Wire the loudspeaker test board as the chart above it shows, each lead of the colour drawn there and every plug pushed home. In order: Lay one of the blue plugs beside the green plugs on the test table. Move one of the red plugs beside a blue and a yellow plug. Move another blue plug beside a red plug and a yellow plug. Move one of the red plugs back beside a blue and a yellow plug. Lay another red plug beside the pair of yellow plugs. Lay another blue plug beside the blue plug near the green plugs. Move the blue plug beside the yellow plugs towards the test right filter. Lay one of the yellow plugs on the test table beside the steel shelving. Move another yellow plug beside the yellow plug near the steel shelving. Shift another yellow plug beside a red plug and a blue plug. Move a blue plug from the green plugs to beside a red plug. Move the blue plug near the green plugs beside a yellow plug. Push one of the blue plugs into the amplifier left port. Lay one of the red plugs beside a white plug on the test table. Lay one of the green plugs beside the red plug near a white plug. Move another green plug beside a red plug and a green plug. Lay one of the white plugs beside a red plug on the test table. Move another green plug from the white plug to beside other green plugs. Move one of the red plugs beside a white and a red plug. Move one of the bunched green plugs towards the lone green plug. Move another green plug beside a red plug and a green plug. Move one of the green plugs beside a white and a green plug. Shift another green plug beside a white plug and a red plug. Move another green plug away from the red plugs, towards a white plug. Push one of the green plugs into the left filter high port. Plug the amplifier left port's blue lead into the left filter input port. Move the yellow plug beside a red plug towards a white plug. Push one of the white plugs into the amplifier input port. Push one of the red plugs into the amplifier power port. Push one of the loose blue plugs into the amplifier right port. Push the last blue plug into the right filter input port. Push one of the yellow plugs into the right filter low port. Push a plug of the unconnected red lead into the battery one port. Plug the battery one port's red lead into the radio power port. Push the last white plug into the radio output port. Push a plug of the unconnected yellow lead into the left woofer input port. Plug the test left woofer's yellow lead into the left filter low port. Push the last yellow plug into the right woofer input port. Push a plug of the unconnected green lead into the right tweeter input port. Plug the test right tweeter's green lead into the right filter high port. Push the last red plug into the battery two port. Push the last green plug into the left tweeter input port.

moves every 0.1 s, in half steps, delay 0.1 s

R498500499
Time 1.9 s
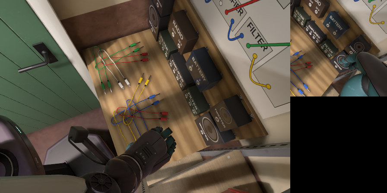C572 R509625255500600500577500564096t515488623i521606624m504606625r487607622l472604602e413530237

Rm500498500
Ri498500500m500481499r500489501l500498501
Ri496500500m500456485r500458494l502476507
Ri495500500m502445462r502437467l506446496
Rm502459456r503449447l507439468
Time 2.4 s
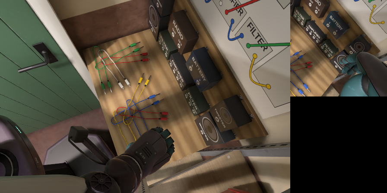C572 R509625255500600500577500564086t515488623i518605624m504573618r487577620l473589608e413530237

Ri498500500m502482469r502476456l505461455
Rl501489465
Rm500499494r500500496l500501484
Rm500500495r500500498l500501494
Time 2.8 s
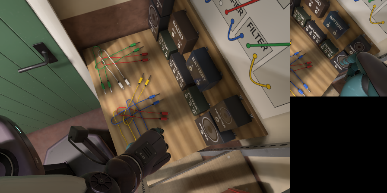C572 R509625255500600500577500564072t515488623i516605624m506544579r490539570l478538564e413530237

Rr500501496l501500497 B502504495
B507515482
Rr500500498 B515529464
Rr500500499 B523542448
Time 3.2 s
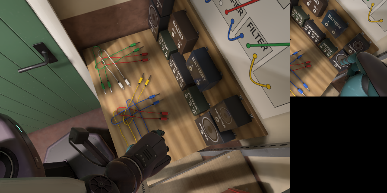C572 R509625254500600500579500561072t515488623i516605624m506544574r490540567l479539560e413530239

B527549438
B529552435
B527548438
B522540448
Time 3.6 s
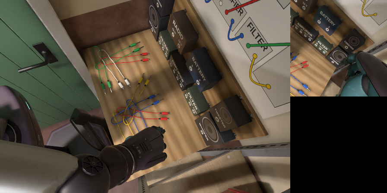C572 R508625257500600500589500546072t515488623i516605624m506544574r490540566l479539560e411530257

B515528463
B507514482
R498498491
hold
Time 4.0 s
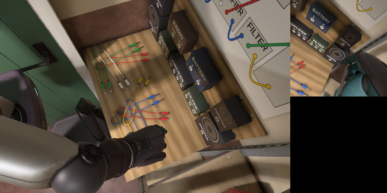C572 R508625258500600500592500538072t515488623i516605624m506544574r490540566l479539560e412530269

hold
hold
hold
hold
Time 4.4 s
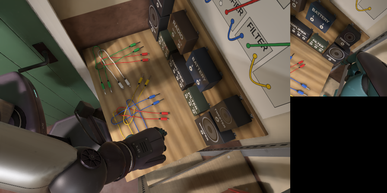C572 R508625257500600500592500538072t515488623i516605624m506544574r490540566l479539560e411530268

hold
hold
R493510503504502499500t500509502i500491502
R488524508509504498500t500512501i500489501
R477548514517508497500t500512501i500487501
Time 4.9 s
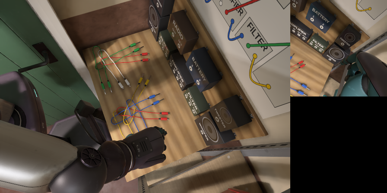C572 R508625258500600500592500538069t515490624i515603625m506544574r490540566l479539560e411530268

R467570520523510497500t500511500i500489500
R457594528529514498500t500511500i500488500
R450612533531518500500t500511500i500488500
R447624538529520508500t500511500i500488500
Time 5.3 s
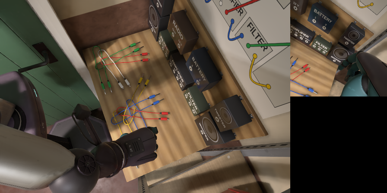C572 R504635261501599511594495534045t515505625i516586626m506544574r490540566l479539560e414531267

R445628538525522515500t500510500i500488500
R447630540522522523500t500509500i500488500
R447632540519524526500t500509500i500495500
R449634539517522528500t500510500i500495500
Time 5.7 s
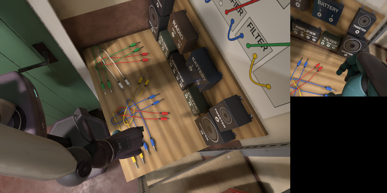C572 R496654268497597525597497522024t515518625i516571626m506544574r490540566l479539560e425533263

R450636537513520527500t500503499i500494499l500500499
R454638533510516522500t501514496i502481495m500500498r500501498l500500498
R455642531509512516500t500504499i500496499m501500500r500501500l500500499
R460644526509506504500t501513497i501491497m500500498r500501498l500501499
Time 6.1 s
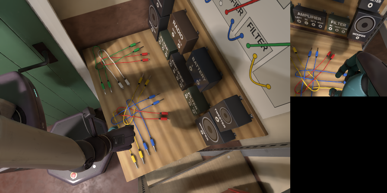C572 R488675274487593534599510512010t515527624i516562624m506544574r490540566l479539559e444541257

R463642523509500494500t500496501i499506502m500500501r500500501l500500501
R466634515511498484500t499495502i498508502
R469620510512498482500e614664460
R476594507510498482500i499505501m500500501e582640458
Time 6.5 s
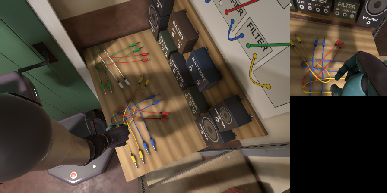C572 R482697278487591540599510511006t516531623i516561624m506544574r490540566l478539559e468562254

R483566505509498486500
R489538504
R493518503
hold
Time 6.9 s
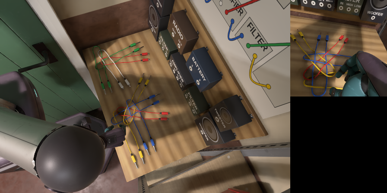C572 R480709279493589544599502512012t515527625i515565625m506544574r490540566l478539559e479581248

R498500502500500498500
hold
hold
hold
hold
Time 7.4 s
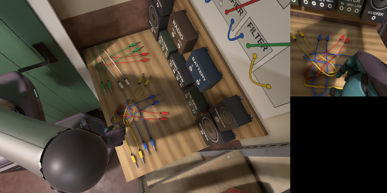C572 R480710280495589545599500512012t515527625i515565625m506544575r490540566l478539559e479582248

hold
R496498499
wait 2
R494498509500496500500
R491496523500490500500
R486494546500482500500
R482492570498472500500
R477488593498462500500
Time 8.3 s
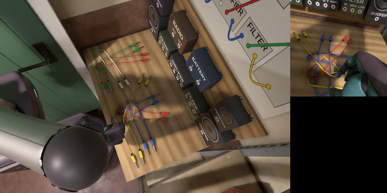C572 R479710283493589545599500516012t515527625i515565625m506544575r490540566l478539559e480582249

R473488611498456500500e505482577
R471488623498452500500e501480582
R471488629498450498500e498480587
R470490633498450498500e495480613
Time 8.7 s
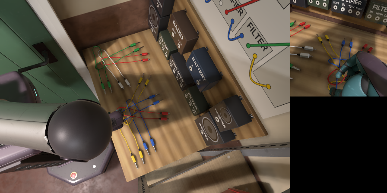C572 R475709296485590542594500534012t515527625i515565625m506544575r490540566l478539559e481579261

R472492637498452498500e489482631
R470496643498454500500
R470498643498454500500
R472500633500458500500
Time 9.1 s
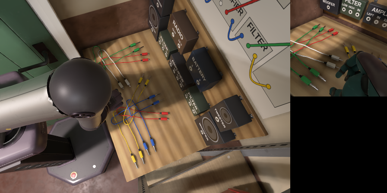C572 R471708316475590535582500558012t515527625i515565625m506544575r490540566l478539559e479577279

R475500619500462498500e483498570
R481500592500472498500
R486500567500480498500
R490498537500488500500
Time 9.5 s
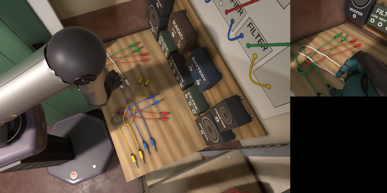C572 R466708338468591528565500576012t515527625i515565625m506544575r490540566l478539559e476576292

R494498517
hold
hold
hold
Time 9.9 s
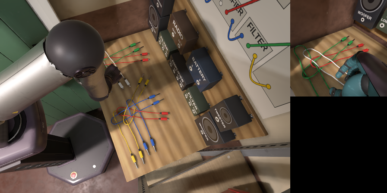C572 R465708343466591526561500579012t515527625i515565625m506544575r490540566l478539559e476576294

R503498496500502502500
R505498495498506508500
R510494492497512516500
R514492491497516524500
R519490488496522530500
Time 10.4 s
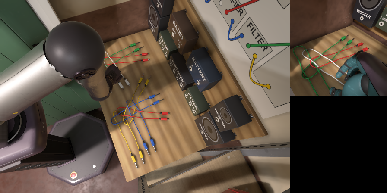C572 R465708343464590526563503578012t515527625i515565625m506544575r490540566l478539559e476576293

R524490484495524536500
R526488483490528537500e515500419
R528488481488530538500e513502415
R528488481484534536500e508500422
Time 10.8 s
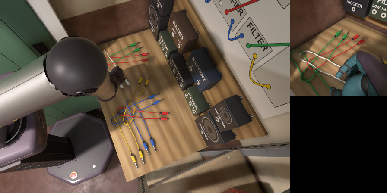C572 R468706341452583529570517569012t515527625i515565625m506544575r490540566l478539559e478575284

R528488481483536533500
R528488481480536529500
R528488481479538524500
R528490481476538519500
